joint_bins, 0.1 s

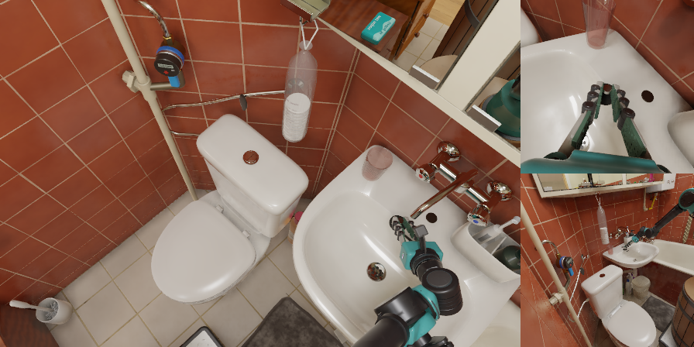R joints 11 41 133 47 66 -70, 1015 -28 850, 53 58 -62, 74 -67 0, 16. Camera 524 -7 1838, 28 32 -90, 74 -67 -1

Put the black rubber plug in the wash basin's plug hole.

132 126 134 127 134 125 0
